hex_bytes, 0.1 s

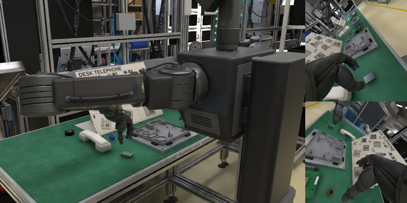R 127 333 1352, 1 100 0, -96 0 -28, 81, tips 13 -10 103, 18 89 104, 3 90 105, -11 90 102, -24 88 86. L -99 431 958, -1 100 0, -42 0 -91, 40, tips 13 -13 104, 20 -65 106, 5 -66 105, -8 -34 56, -18 -33 50. Base. Camera 506, 0 29 96, 100 0 0

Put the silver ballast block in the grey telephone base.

8008008008008008000008008008008008008008008008008008008008008008008037FF805800800800815800800800800800800800800800800800800800800800800800800
